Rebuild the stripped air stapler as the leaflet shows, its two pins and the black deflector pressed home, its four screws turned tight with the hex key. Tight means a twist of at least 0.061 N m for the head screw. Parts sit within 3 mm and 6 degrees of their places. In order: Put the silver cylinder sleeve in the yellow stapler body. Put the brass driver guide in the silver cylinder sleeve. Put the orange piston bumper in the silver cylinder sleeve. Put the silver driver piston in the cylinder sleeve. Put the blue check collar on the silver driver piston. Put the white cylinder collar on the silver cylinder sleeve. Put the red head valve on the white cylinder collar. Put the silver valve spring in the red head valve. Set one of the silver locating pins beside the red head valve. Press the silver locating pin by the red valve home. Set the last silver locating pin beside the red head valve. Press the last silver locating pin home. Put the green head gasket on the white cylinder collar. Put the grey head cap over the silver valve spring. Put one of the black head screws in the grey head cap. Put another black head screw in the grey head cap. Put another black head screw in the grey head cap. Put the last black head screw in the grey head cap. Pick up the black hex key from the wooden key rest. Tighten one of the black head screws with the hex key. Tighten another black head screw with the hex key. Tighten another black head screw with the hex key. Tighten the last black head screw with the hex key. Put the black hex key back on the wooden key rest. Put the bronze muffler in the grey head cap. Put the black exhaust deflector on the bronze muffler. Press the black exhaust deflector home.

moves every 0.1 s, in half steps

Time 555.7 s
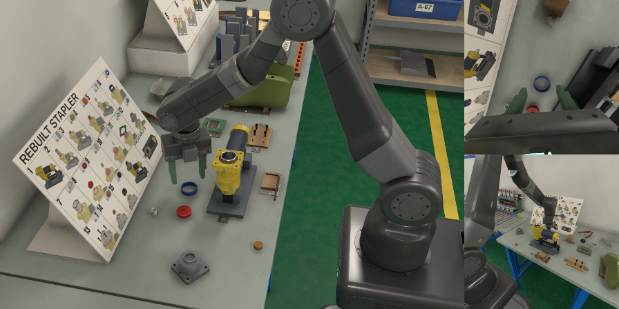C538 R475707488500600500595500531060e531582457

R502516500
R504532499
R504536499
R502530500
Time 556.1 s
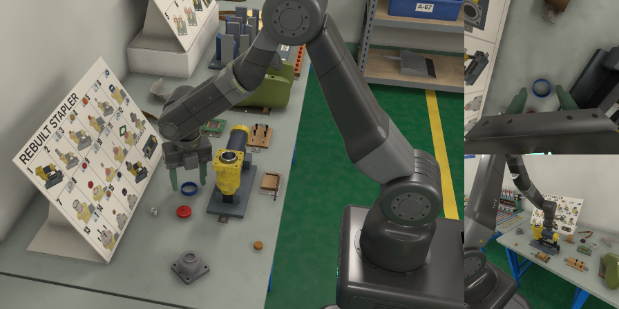C538 R475714488500600500595500531060e528584458

R502516500
hold
hold
R502498500500500500477
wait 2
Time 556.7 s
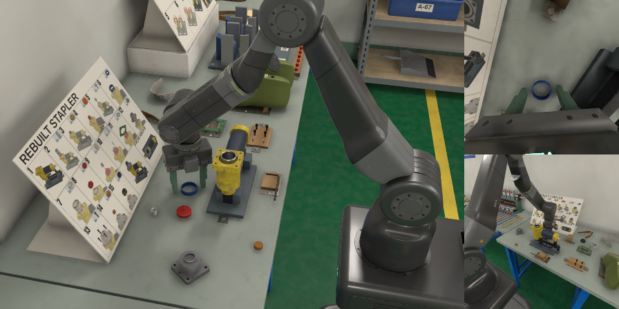C538 R475715488500600500595500531060e526585458

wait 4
R502500500500500500496
hold
hold
R502476500500496500500
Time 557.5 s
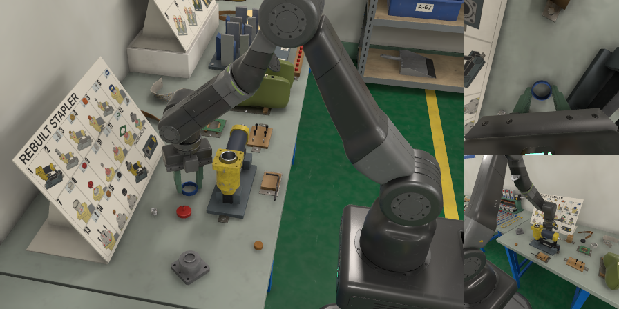C538 R475715488500600500595500531040e526585458

R502452498500490500500
R503438497500480500500
R503434497502470500500
R506434499500466500500
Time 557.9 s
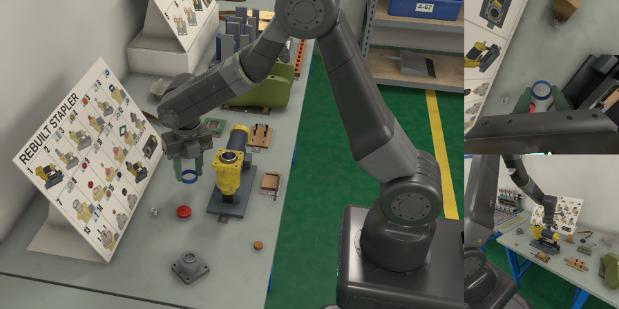C538 R475703488500600500590500545040e534580456

R507438496500466500500
R509438496500466500500
R513436493500466500500
R520426489500470500500
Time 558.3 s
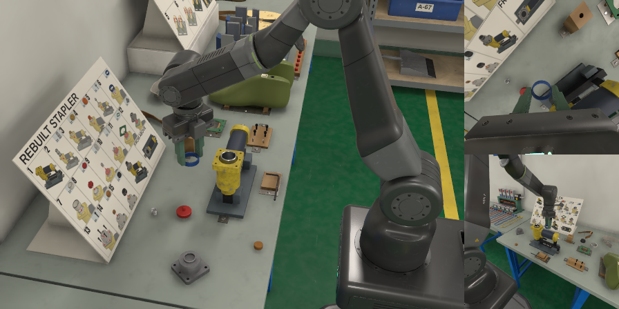C538 R477689487500600500575500566040e543574453

R529416483500478500500
R546418476500488500500
R561432468
R572460462
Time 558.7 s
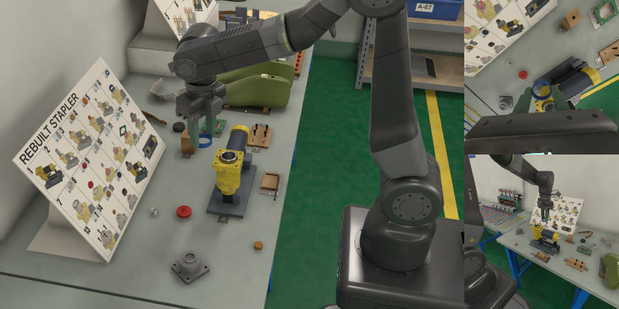C538 R487672482499600500567500574040e560567448

R573492461
R557516471
R535526482
R514520491
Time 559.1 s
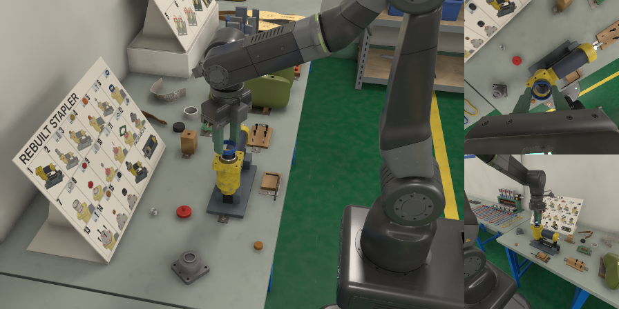C538 R499674475500600500567500574040e570564445

hold
hold
hold
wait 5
R502506500
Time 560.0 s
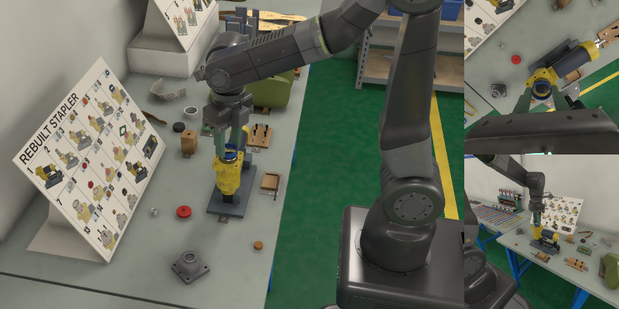C538 R499675475500600500567500574040e570565445

R502512500
R500516500
R502516500
R502514500
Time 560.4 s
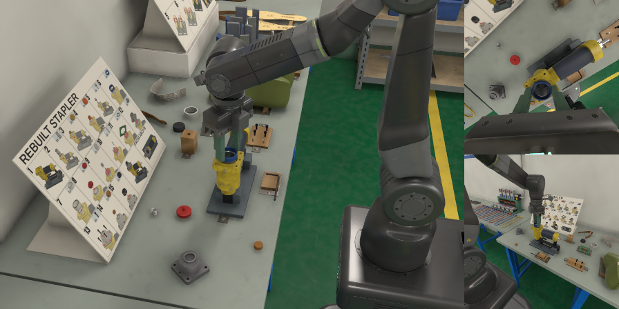C538 R499678475500600500567500574040e568565445

R502512500
hold
R500502500
hold
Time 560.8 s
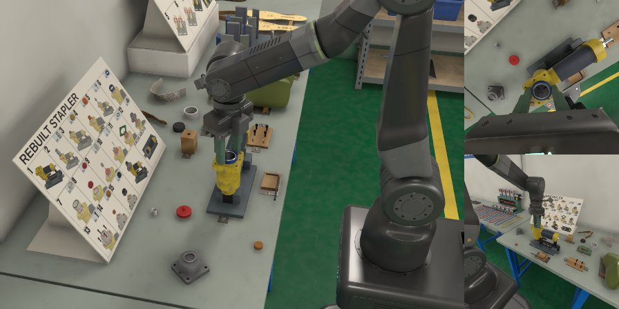C538 R499680475500600500567500574040e567565446

hold
R502498500500500500510
hold
hold
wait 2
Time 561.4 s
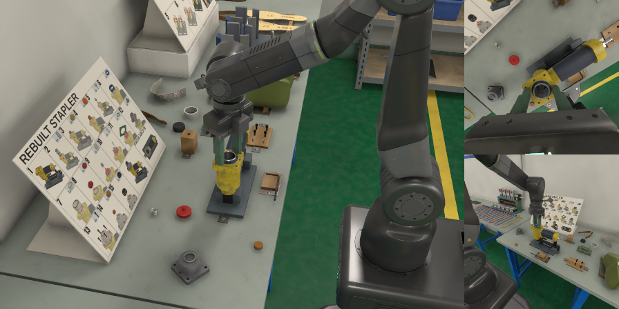C538 R499680475500600500567500574047e567565446

hold
hold
hold
R499480504
R497464513
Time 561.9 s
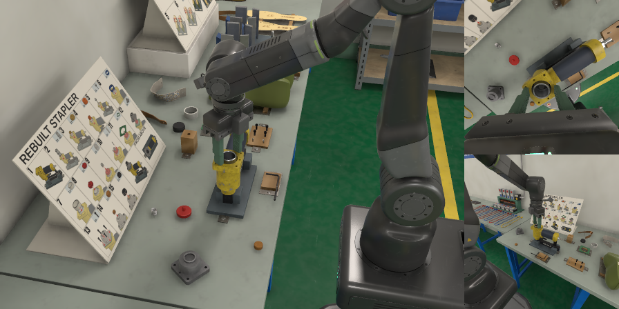C538 R499679475500600500567500574050e568565445

R490466539
R482478567500500500509
R474492588
R472500598
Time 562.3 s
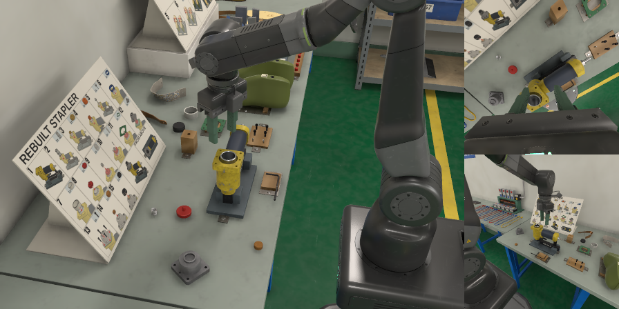C538 R495673489500600500567500574050e564566450

R471508601
R471512601
R471516601
R472518598
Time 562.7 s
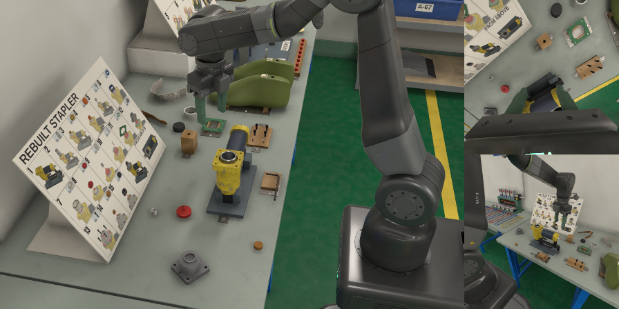C538 R489675509500600499567501574059e552572461

R472520598502498500500
R472522598502494500500
R474526596500486502500
R473528594500478502500
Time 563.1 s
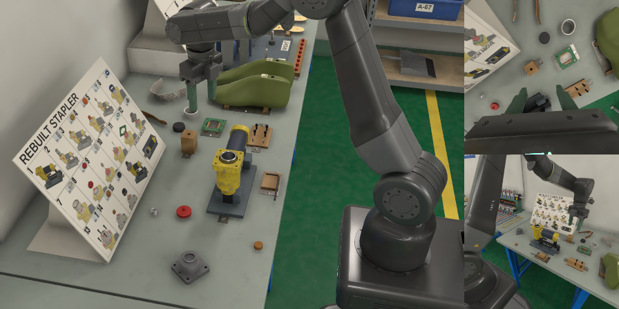C538 R482681534500600499563501578059e540581475

R473532594502470500500
R473536594502466502500
R474540589502466502500
R476546587502466502500
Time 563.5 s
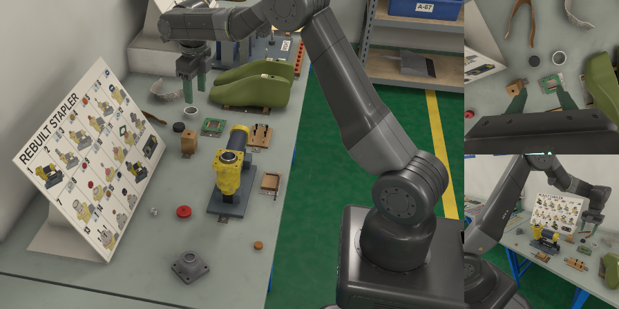C538 R476689555500600500542500591059e531595489

R476554579500470500500
R480560568500474500500
R487556544502482502500
R494544522502490502500
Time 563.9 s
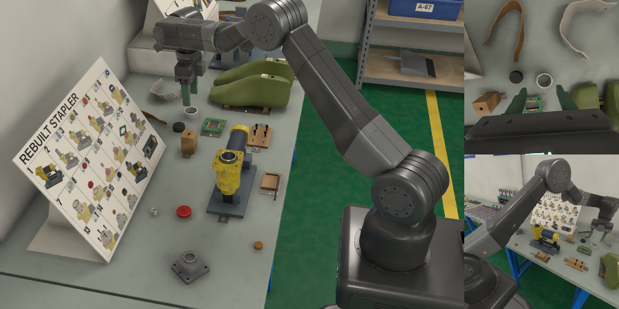C538 R471702570500600499524501597059e524610501

R499522506
R500506500500498500500
hold
hold
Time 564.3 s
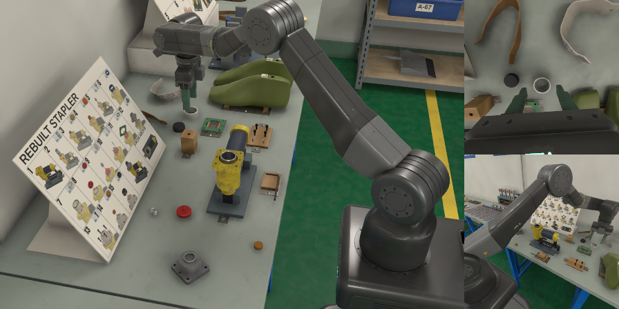C538 R471705571500600499521501598059e523613502

hold
hold
R502496498
R501496496
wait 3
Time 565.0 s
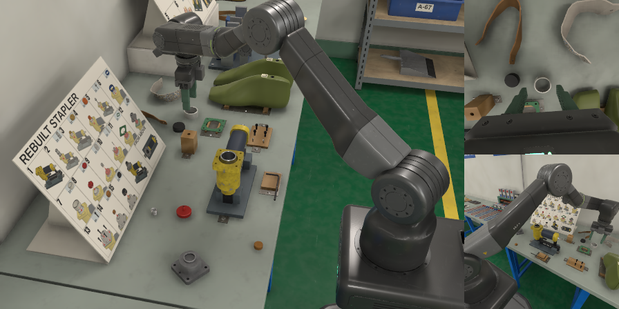C538 R471705571500600499521501598059e523612502

R504514499
R504530499
R502536500
R502528498
